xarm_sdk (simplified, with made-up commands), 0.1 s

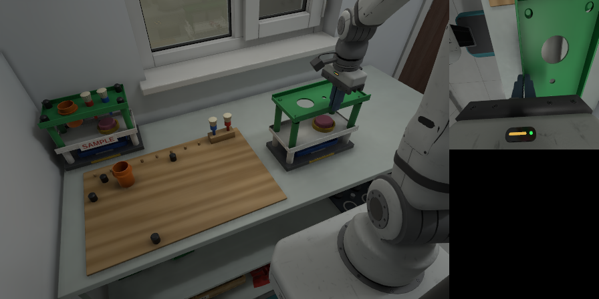R 417 -142 217, 1 -1 -100, 100 -1 1, 3. Base. Camera -70 375 674, 68 -25 -69, -38 -92 -5
arm.set_servo_cartesian([417.1, -142.0, 217.4, 179.3, 0.4, 89.6])
arm.set_gripper_position(22)
base.move(0.0, 0.0, 0.0)

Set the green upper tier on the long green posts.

arm.set_servo_cartesian([417.1, -142.0, 212.0, 179.1, 0.4, 89.6])
arm.set_gripper_position(0)
base.move(-0.1, 0.0, 0.0)
